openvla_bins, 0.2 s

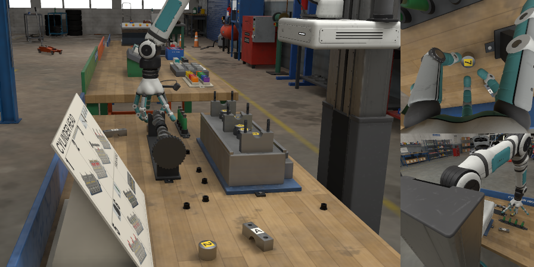R -184 -61 1778, -1 96 26, -87 13 -48, 46, tips 0 -32 146, 112 -36 130, 18 25 146, -18 25 146, -113 -36 129. Base. Camera 466, 1 -96 -26

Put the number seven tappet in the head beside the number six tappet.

128 132 129 128 128 128 75 128 128 128 128 128 128 128 128 128 128 128 128 128 128 128 128 128 128
